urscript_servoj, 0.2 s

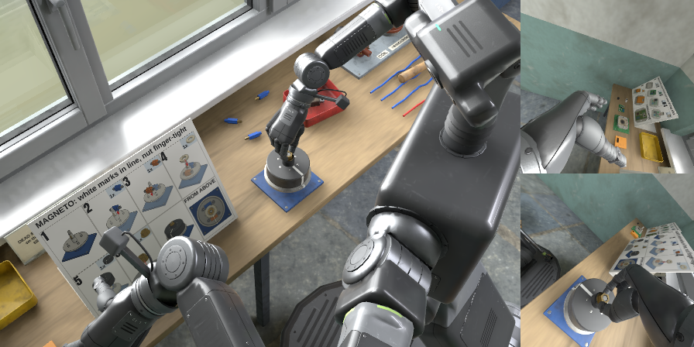R joints 79 57 -110 109 100 -33 -44, 364 -166 127, 0 0 -100, 14 99 0, 5, tips 15 33 124, 16 61 126, 6 45 63, -10 42 57, -22 41 51. L joints 32 112 -20 135 -121 81 -22, 376 479 462, 76 -1 -65, 11 -98 14, 96, tips 15 12 123, 21 -106 124, 4 -106 125, -13 -107 122, -28 -104 102. Torso joints 332. Base. Camera -7 601 1237, 30 -50 -81, -87 -49 -2
servoj([1.3827, 1.0009, -1.9173, 1.9091, 1.7487, -0.5829, -0.7653]) # right
rq_move(241) # right
set_thumb([0.015, 0.033, 0.124]) # right
set_index([0.016, 0.061, 0.126]) # right
set_middle([0.006, 0.045, 0.063]) # right
set_ring([-0.010, 0.042, 0.057]) # right
set_little([-0.022, 0.041, 0.051]) # right
servoj([0.5526, 1.9501, -0.3542, 2.3554, -2.1162, 1.4124, -0.3760]) # left
rq_move(0) # left
set_thumb([0.015, 0.012, 0.123]) # left
set_index([0.021, -0.106, 0.124]) # left
set_middle([0.004, -0.106, 0.125]) # left
set_ring([-0.013, -0.107, 0.122]) # left
set_little([-0.028, -0.104, 0.102]) # left
set_torso([0.332])
set_base([0.000, 0.000, 0.0000])

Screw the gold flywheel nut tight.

servoj([1.4412, 1.0300, -2.0175, 2.0062, 1.3676, -0.4572, -0.2044]) # right
rq_move(255) # right
set_thumb([0.017, 0.049, 0.119]) # right
set_index([0.018, 0.045, 0.120]) # right
set_ring([-0.010, 0.042, 0.056]) # right
set_little([-0.021, 0.042, 0.051]) # right
servoj([0.5522, 1.9505, -0.3480, 2.3544, -2.1116, 1.4152, -0.3790]) # left
set_torso([0.330])
set_base([0.000, 0.000, -0.0001])
